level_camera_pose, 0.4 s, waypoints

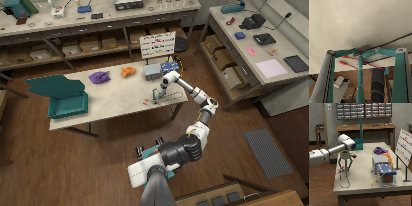R 5 988 480, -32 94 -10, 70 17 -69, 20, tips 0 -18 199, 12 7 167, -15 9 199. Base. Camera 1820, 0 92 40, 100 0 0
R501747370468594490570517431020t500500500i500500500m500500500 B500500500

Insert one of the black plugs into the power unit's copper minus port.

R501747370468594490570517431009t500509500m508495500
